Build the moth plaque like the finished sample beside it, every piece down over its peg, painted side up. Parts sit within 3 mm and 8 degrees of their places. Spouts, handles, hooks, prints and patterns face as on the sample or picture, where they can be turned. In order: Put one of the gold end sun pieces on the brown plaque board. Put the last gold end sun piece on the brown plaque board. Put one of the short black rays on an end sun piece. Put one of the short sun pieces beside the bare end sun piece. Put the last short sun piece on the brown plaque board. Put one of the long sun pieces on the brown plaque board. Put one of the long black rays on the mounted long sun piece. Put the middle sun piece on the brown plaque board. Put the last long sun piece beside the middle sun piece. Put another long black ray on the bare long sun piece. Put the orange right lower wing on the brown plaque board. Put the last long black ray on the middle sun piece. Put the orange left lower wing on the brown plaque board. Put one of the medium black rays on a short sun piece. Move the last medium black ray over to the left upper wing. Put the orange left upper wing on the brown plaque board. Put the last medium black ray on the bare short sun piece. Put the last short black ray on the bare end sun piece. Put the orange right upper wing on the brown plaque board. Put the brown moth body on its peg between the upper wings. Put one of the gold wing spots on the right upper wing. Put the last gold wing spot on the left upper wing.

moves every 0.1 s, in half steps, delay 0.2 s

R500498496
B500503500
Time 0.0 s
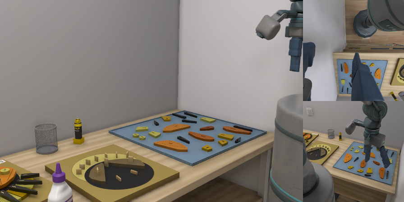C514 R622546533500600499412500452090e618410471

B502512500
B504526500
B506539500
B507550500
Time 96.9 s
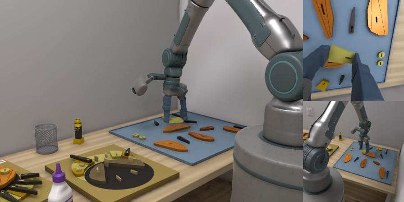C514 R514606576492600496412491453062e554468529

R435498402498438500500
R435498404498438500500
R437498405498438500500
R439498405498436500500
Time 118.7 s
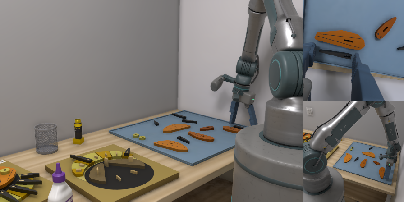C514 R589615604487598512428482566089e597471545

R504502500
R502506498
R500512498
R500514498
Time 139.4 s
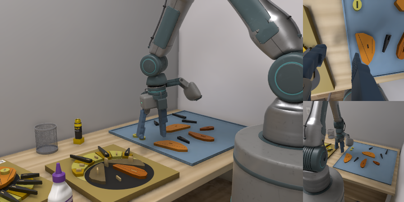C514 R513605542512599502595488529073e546461511

R538496607504536498500
R538498607504536498506
R538498605502536498500
R536498605502536498503
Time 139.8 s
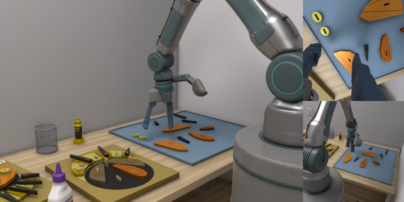C514 R520605564514599499599487504084e550465522

R534496605502536498500
R534498603502536498500
R534498603500536498500
R534498603500536498500
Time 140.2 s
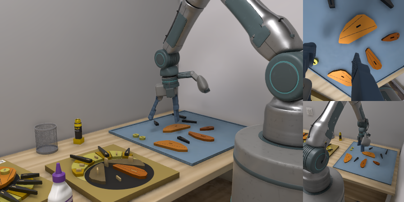C514 R527605585514599496597485479089e555473534

R532498604502536498500
R532502602502536498500
R529508600502536498500
R527516600500536500500
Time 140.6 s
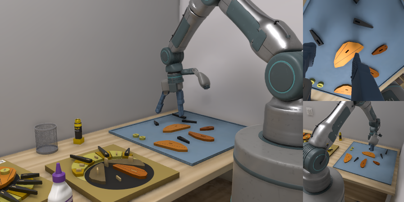C514 R533605606515599492588483456089e559484546

R525524598500534500500
R522530588500530500500
R519530571502524498500
R513526549502518500500
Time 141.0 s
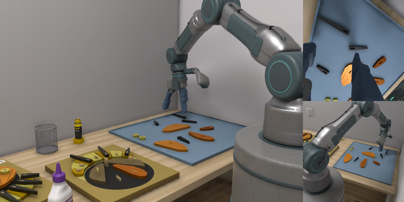C514 R538609626513598487574482436089e562503557

R506518526502510500500
R503510510
hold
R500498498502500500500
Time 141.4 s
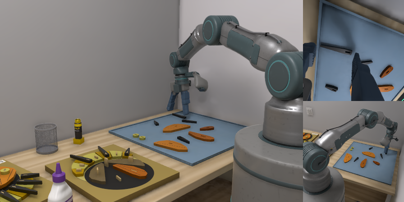C514 R541614636512598486567481428089e563514562

hold
hold
hold
R500500500
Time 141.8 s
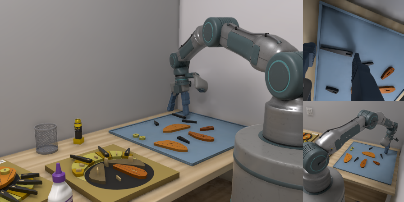C514 R541615636512598486567482428089e563514562

R502504502498502500500
R502508502
R502510498500500500500
R500506496
R500504496
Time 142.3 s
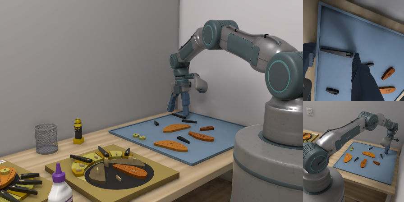C514 R541616637512598485566481427089e563517562

hold
R500498496500500500488
hold
hold
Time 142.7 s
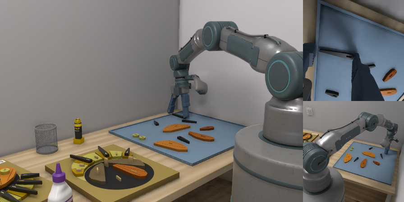C514 R541618637512598486566481427089e563518562

R502498496
hold
R502498498500500500493
R502498498500500500504
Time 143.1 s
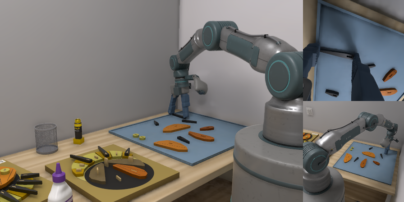C514 R541617637512598486566481427082e563517562

hold
hold
hold
hold
